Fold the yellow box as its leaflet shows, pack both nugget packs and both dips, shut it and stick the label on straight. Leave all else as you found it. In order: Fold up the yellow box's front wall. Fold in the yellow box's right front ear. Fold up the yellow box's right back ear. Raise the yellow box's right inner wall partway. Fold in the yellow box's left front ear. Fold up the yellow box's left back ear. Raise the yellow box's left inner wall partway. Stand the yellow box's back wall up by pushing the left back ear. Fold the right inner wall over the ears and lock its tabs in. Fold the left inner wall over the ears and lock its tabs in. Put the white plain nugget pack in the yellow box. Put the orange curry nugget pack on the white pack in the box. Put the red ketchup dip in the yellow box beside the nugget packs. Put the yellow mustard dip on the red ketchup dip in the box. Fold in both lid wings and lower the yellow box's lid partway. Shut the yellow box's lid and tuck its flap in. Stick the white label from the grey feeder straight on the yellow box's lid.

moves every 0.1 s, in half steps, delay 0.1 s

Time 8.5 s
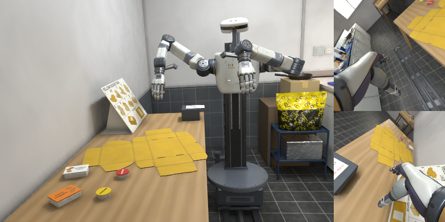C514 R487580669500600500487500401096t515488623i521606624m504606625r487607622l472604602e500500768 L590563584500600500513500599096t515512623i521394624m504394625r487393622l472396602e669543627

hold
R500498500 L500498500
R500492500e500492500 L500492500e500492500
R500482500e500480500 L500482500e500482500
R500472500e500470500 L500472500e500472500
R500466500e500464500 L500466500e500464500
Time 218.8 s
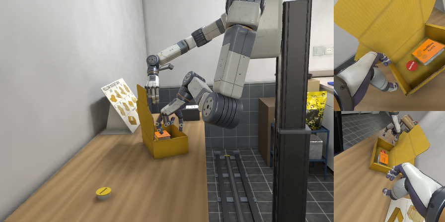C514 R481575614500600500494500400034t515523624i524572625m506571625r490540566l479539559e551495657 L500589524500600500599500511066t515494624i524413625m506412626r490460566l479461560e539551445

R500500502 L510492397e517442392
L488496401500502498500
L459500410500502498500
L434504418498504500500
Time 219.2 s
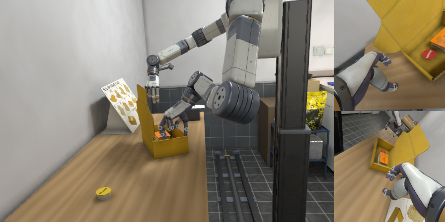C514 R481575614500600500494500400034t515523624i524572625m506571625r490540566l479539559e551495657 L502587503500600501600500509066t515494624i524413625m506412626r490460566l479461560e543539423

L419508430
L415510432500502500500
L417512434e477446466
L415514434500502500500
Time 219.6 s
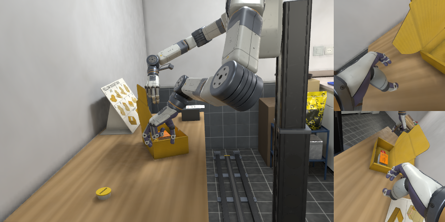C514 R481575614500600500494500400034t515523624i524572625m506571625r490540566l479539559e551495657 L487588487500600500600500507066t515494624i524413625m506412626r490460566l479461560e540527411

L413514434
L415514436500502502500
L417516436500502502500
L415516436500502500500
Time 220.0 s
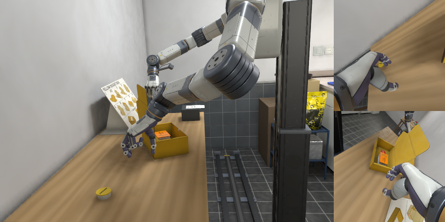C514 R481575614500600500494500400034t515523624i524572625m506571625r490540566l479539559e551495657 L470591473500600500600500506066t515494624i524413625m506412626r490460566l479461560e536518406

L415516436500502500500
L415514436
L415516436500502502500
L422514439
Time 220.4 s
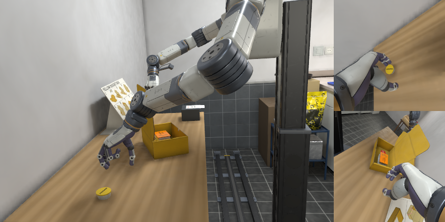C514 R481575614500600500494500400034t515523624i524572625m506571625r490540566l479539559e551495657 L452595460501600500600499505066t515494624i524413625m506412626r490460566l479461560e532516406

L450508463500502500500
L481502486
hold
hold
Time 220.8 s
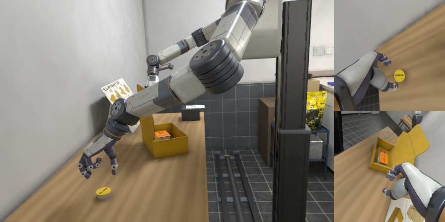C514 R481575614500600500494500400034t515523624i524572625m506571625r490540566l479539559e551495657 L441597451501600500600499503066t515494624i524413625m506412626r490459566l479461560e528516408

hold
L498540500e495516515
L496576500e493536529
L498580502
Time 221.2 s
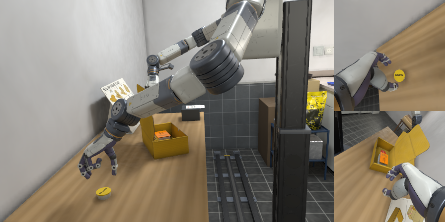C514 R481575614500600500494500400034t515523624i524572625m506571625r490540566l479539559e551495657 L441599451500600500600500503066t515494624i524413625m506412626r490459566l479461560e528517409

L500562500
L500540500
L500524500
L500512500
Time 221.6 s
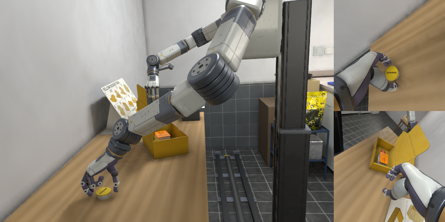C514 R481575614500600500494500400034t515523624i524572625m506571625r490540566l479539559e551495657 L441613452500600500600499503066t515494624i524413625m506412626r490459566l479461560e527524415

hold
hold
hold
Lt500495500i500506500m500505499
hold
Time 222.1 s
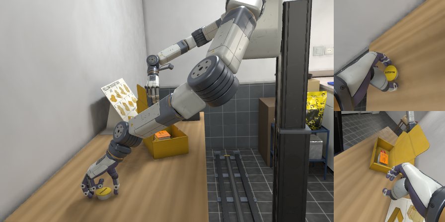C514 R481575614500600500494500400034t515523624i524572625m506571625r490540566l479539559e551495657 L441614452500600500600500503066t515494624i524413625m506412626r490459566l479461560e527525415

Lt499495500i500506500m500505500
Lt499496500i500505500m500505500
Lt500496500i500505500m500505500
Lt500496500i500505500m500505500
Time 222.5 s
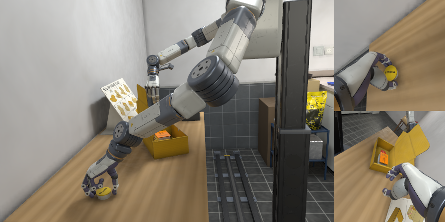C514 R481575614500600500494500400034t515523624i524572625m506571625r490540566l479539559e551495657 L441614452500600500600500503053t515488624i524420625m506419625r490459566l479461560e527525415

Lt500496500i500505500m500505500
Lt500496500i500505500m500505500
Lt500496500i500504500m500505500
Lt500501500i500499500m500505500
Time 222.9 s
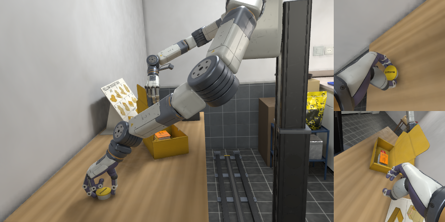C514 R481575614500600500494500400034t515523624i524572625m506571625r490540566l479539559e551495657 L441614452500600500600500503043t515484624i524427625m506425625r490459566l479461560e527525415

Lt500501500i500499500m500505500
Lt500494500i500502500m500501500
Lt501487498i499505499m500501499r500500498l500500498
Lt501484497i499507499m500504498r500500497l501500497
